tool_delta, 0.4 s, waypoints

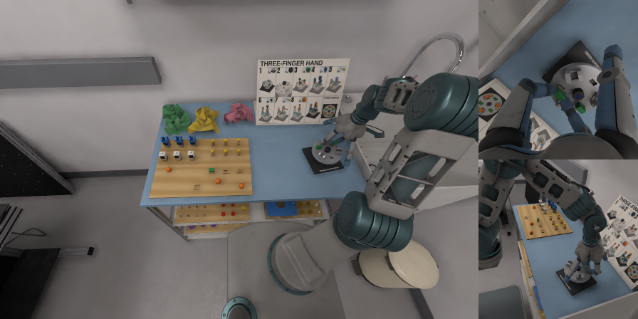R 410 633 512, -4 99 17, -98 0 -22, 15, tips 0 -17 156, 109 0 150, 0 17 156, -97 0 156. Base. Head -2 57. Camera 731, 0 83 55, 100 0 0

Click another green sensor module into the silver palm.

R500501504501503499485t500520488i500500500m500467477r500500500 B500500500 E499499
